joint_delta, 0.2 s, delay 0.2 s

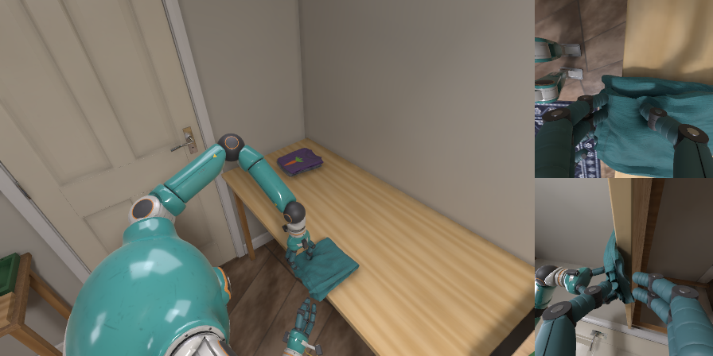R joints 41 46 -84 101 -100 -67 -55, 403 -71 733, 82 53 23, 26 1 -96, 26, tips 0 -24 144, 12 19 146, -12 19 146. L joints 128 43 -118 103 -76 47 77, 472 55 785, 1 -7 -100, 100 2 1, 40, tips 0 29 145, 12 -28 147, -12 -28 147. Torso joints 407. Base. Camera 113 -489 1654, 36 72 -59, 85 -52 -12

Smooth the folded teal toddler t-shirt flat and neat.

R505472495433450464531499t500501500i500502501m500502501 L497499500497504502496501t500500500i500500500m500500500 B500500500
